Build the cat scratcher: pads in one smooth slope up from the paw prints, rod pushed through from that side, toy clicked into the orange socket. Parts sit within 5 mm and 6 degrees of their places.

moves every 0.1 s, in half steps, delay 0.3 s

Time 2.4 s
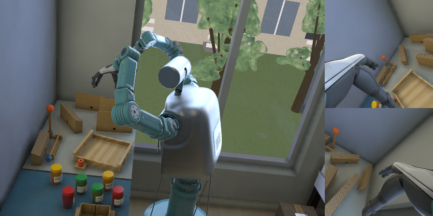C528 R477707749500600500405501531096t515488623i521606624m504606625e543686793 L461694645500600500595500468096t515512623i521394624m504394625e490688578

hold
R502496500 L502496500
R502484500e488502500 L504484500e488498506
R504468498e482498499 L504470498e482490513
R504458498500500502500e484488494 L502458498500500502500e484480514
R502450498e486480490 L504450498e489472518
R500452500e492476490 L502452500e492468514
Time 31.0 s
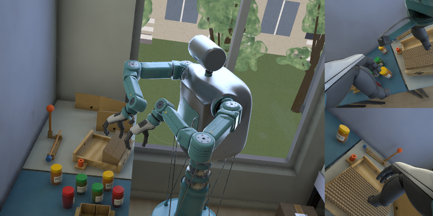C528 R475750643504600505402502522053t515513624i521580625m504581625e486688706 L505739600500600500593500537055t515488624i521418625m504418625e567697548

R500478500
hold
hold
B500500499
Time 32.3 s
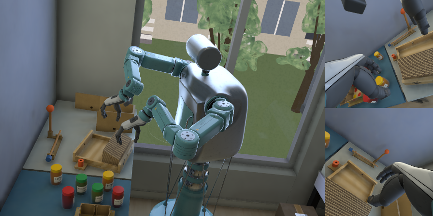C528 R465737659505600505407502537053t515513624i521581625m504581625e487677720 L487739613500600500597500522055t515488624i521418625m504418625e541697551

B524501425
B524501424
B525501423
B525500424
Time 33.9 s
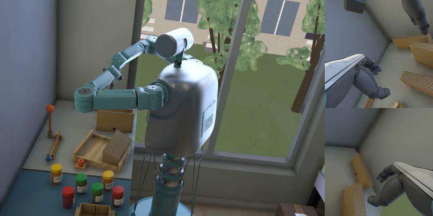C528 R454737747507600500454503589053t515513624i521581625m504581625e511677778 L441739697500600500588500453055t515488624i521418625m504418625e441697616

hold
hold
hold
hold
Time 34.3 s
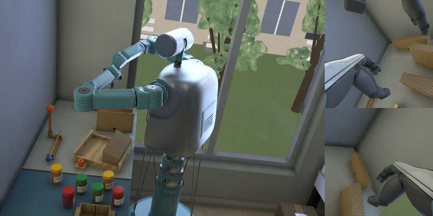C528 R455737747507600501454502589053t515513624i521581625m504581625e511677778 L441739697500600500588500453055t515488624i521418625m504418625e441697615

hold
R500506500e498522504 L500504500e500520502
R498518500e492576512 L500518500e502568508
R498536500e488624514 L498536502e502608514
R498546502e488632510 L498546502e505622518
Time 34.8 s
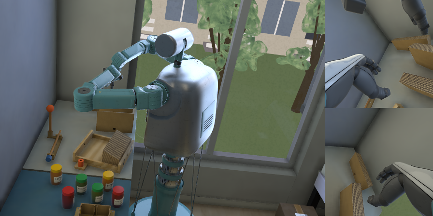C528 R455737747507600501454502589053t515513625i521581625m504581625e511678778 L441739697500600500588500453055t515488624i521418625m504418625e441698615

R500542502e488594506 L498542500e507616522
R502528500e490546506 L500528498e509600524
L502512498e513572522
Le510534514
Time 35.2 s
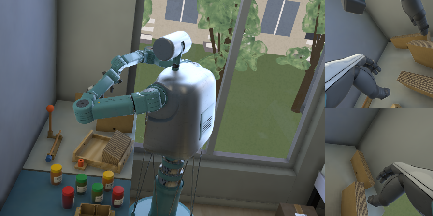C528 R454745747507600500454503589053t515513625i521581625m504581625e509702781 L441747698501600500588499453055t515488624i521418625m504418625e442722619

L502498500
hold
R500502500
R500498500 L498502504t500501500i500499500m500499500
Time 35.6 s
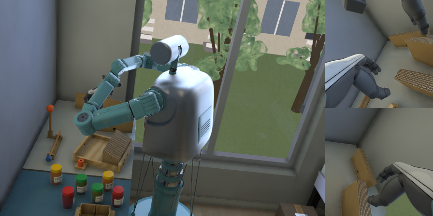C528 R455747747507600501454502589053t515513625i521581625m504581625e508704781 L441749697500600500588500453055t515488624i521418625m504418625e444731622

R500484500e500482500 L498502514500506502500e496488502
R500466500e500462500 L495500530502514502500e492478504
R500446500e502438500 L491500548504524504500e492482512
R500434500e504424498 L490502562504530506500
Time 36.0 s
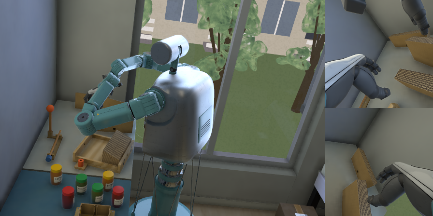C528 R455747747507600501454503589053t515513625i521581625m504581625e508702781 L441749698500600500588500452055t515488624i521418625m504418625e443731622

R500428500e510414496 L488502568504534506500
R500434500e512420492 L486500570506534506500
R500448500e512442494 L486500572506534506500
R500466500e506464492 L486502572506536506500
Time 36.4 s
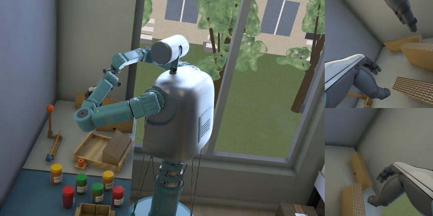C528 R455733747507600501454502589053t515513625i521581625m504581625e509687781 L439749711497600502575504435056t515489624i521418625m504417625e442728627

R500484500 L486504572508536504500
R500494500 L486502572508534504500
L486502572508534504500
L486502572508536504500
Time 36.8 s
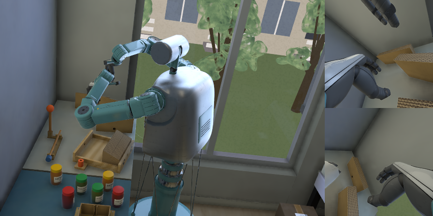C528 R455725747507600501454503589053t515513625i521581625m504581625e511678779 L436750726494600508556510418056t515489624i521418625m504417625e442728634

L486500572508536504500
L486500572510534502500
L486502572510534502500
L486502570508534502500
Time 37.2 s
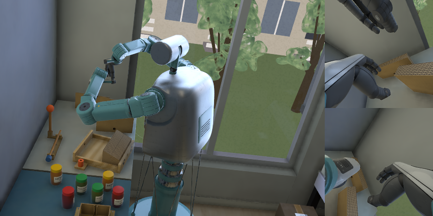C528 R455724747507600501454503589053t515513625i521581625m504581625e511678779 L433750742495599514532515407056t515489624i521418625m504417625e442727643

L486500566508532502500
L488502560508528502500
L489504546506522502500
L493510532504516500500
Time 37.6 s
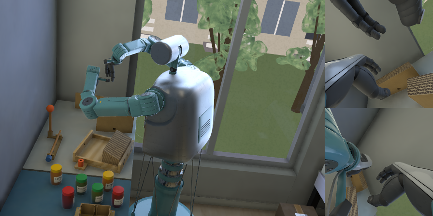C528 R455724747507600501454503589053t515513625i521581625m504581625e511678779 L431750756498598520511520403056t515489624i521418625m504417625e445724655

L495516518502510500500
L498522508
L500516502
hold
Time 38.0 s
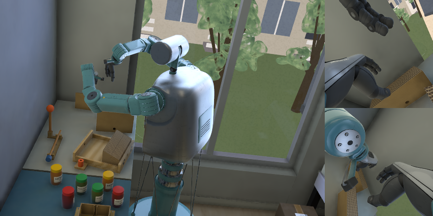C528 R455724747507600501454503589053t515513625i521581625m504581625e511678779 L429752765502597524497524403056t515489624i521418625m504417625e449723664

hold
L498522500
L498544500
L500556500
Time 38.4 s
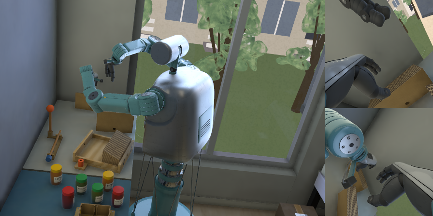C528 R455724747507600501454503589053t515513625i521581625m504581625e511678779 L429754766501597524496524403056t515489624i521418625m504417625e449723665

L500554498
L500548500
L500540500
L500522500
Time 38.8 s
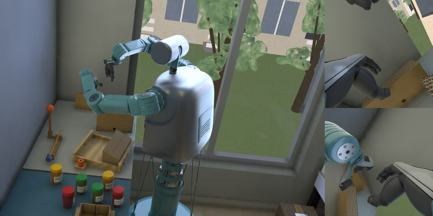C528 R455725747507600501454503589053t515513625i521581625m504581625e511678779 L429763766501597524496524403056t515489624i521418625m504417625e451728665

hold
hold
L500500500t500497500i500503500m500503500
Lt500495500i500505500m500505500
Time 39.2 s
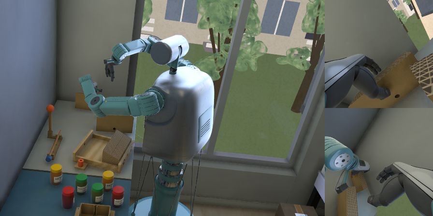C528 R455724747507600501454503589053t515513625i521581625m504581625e511678779 L429770766501597524496524403056t515489624i521418625m504417625e452731665

Lt500495500i500505500m500505500
Lt500495500i500505500m500505500
L500500500t500496500i500505500m500505500
Lt500496500i500505500m500505500
Lt500501500i500505500m500505500
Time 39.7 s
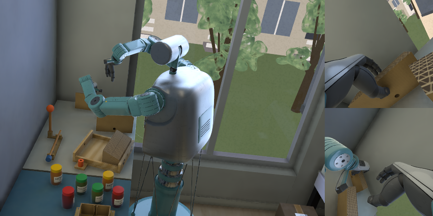C528 R455724747507600501454503589053t515513625i521581625m504581625e511678779 L429770766501597524496524403048t515485624i521422625m504422625e452731665

Lt500499500i501500500m500501500
Lt500494499i500501499
Lt501489498i500503499m500501499
Lt501488498i499505499m500502499
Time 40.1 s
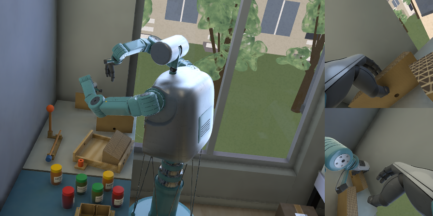C528 R455724747507600501454503589053t515513625i521581625m504581625e511678779 L429770766501597524496524403043t515485625i521427625m504427626e452730665

Li500506500m500503499
Li500507499m500504499
Lm500505499
Lt500490499
R500498500 L500496500
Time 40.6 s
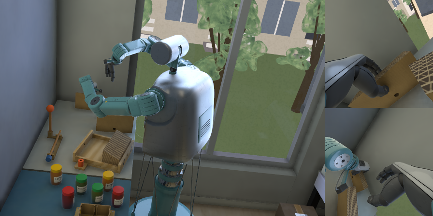C528 R455724747507600501454503589053t515513625i521581625m504581625e511678779 L429770766501597524496524403041t515482624i521426625m504426625e452731665

R500484500e506478496 L500476500e500496500
R500464500e512456490 L500452500e486476494
R500446500e518440486 L500424500e478458493
R500440500e521436481 L500402498
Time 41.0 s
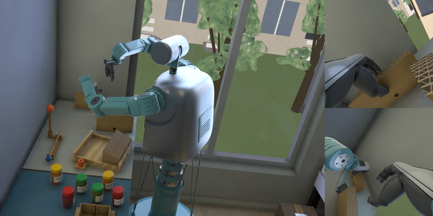C528 R455722747507600500454503589053t515513625i521581625m504581625e511677779 L428767766501597524496524403040t515482624i521427625m504427625e452730665

R500448500e521442481 L502390498502502500500
R502464500e518456484 L502390494500504500500
R500482500 L505394480500510500500
L511402464500516500500
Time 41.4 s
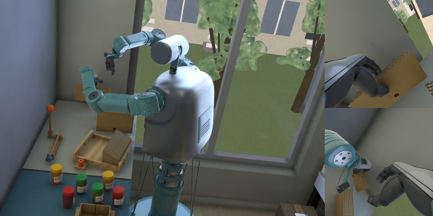C528 R455711747507600500454503589053t515513625i521581625m504581625e515664776 L429746765501597524495524403040t515482624i521427625m504427625e448721664

R500498500 L513426448500522502500
L516452438500526502500
L518474427500530502500
L522490419500534502500
